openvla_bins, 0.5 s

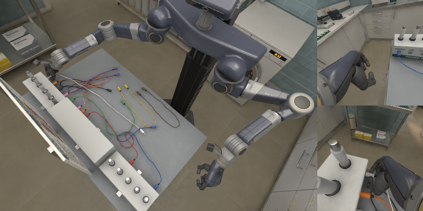R -653 -162 1079, -32 74 59, -65 -63 43, 1, tips 14 35 106, 18 58 109, 6 45 63, -10 43 56, -22 42 51. L 175 326 816, -51 35 79, 14 -87 48, 10, tips 17 -29 106, 18 -64 108, 7 -44 74, -10 -40 66, -21 -39 60. Base. Camera 982, 10 -47 -88

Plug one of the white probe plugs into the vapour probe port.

127 129 128 130 127 126 0 128 128 128 128 128 128 128 128 128 128 128 128 128 128 128 128 128 128 128 128 128 26 128 128 128 128 128 128 128 128 128 128 128 128 128 128 128 128 128 128
